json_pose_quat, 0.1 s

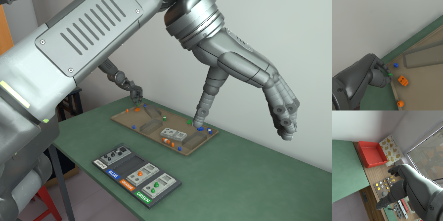R 579 -179 473, 0 0 -100, 100 0 0, 96, tips 15 -12 123, 21 106 124, 4 106 125, -13 107 122, -28 104 102. L 152 800 33, 3 4 -100, -56 -83 -5, 0, tips 15 -37 124, 16 -57 125, 6 -44 69, -10 -40 61, -21 -40 55. Base. Camera 529 -522 661, -14 88 -45, 99 14 -3
{"right": {"position": [0.579, -0.179, 0.473], "rotation": [0.001, 0.706, 0.708, -0.002], "gripper": 0.096, "thumb": [0.015, -0.012, 0.123], "index": [0.021, 0.106, 0.124], "middle": [0.004, 0.106, 0.125], "ring": [-0.013, 0.107, 0.122], "little": [-0.028, 0.104, 0.102]}, "left": {"position": [0.152, 0.800, 0.033], "rotation": [0.025, -0.956, 0.294, -0.006], "gripper": 0.000, "thumb": [0.015, -0.037, 0.124], "index": [0.016, -0.057, 0.125], "middle": [0.006, -0.044, 0.069], "ring": [-0.010, -0.040, 0.061], "little": [-0.021, -0.040, 0.055]}, "base": [0.000, 0.000, 0.000]}

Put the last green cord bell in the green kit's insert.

{"right": {"position": [0.580, -0.179, 0.473], "rotation": [0.000, 0.706, 0.708, -0.002]}, "left": {"position": [0.156, 0.785, 0.070], "rotation": [0.020, -0.946, 0.323, -0.008], "thumb": [0.016, -0.047, 0.121], "index": [0.018, -0.046, 0.121], "middle": [0.006, -0.044, 0.067], "ring": [-0.010, -0.040, 0.059], "little": [-0.021, -0.040, 0.054]}}
